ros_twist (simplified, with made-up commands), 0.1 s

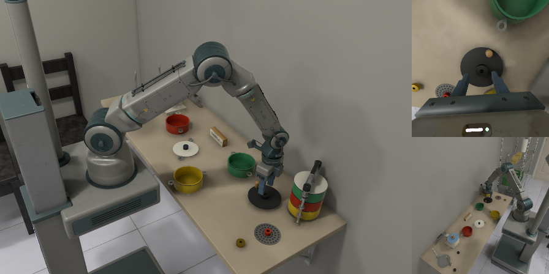R 537 -237 67, -1 -1 -100, 95 31 -1, 52. Base. Camera -207 -902 957, 47 67 -58, 83 -55 4

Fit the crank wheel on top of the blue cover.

twist: {linear: {x: 0.012, y: 0.004, z: -0.044}, angular: {x: 0.00, y: 0.00, z: 0.00}}
gripper: {position: 0.052}
cmd_vel: {linear: {x: 0.000, y: 0.000}, angular: {z: 0.00}}
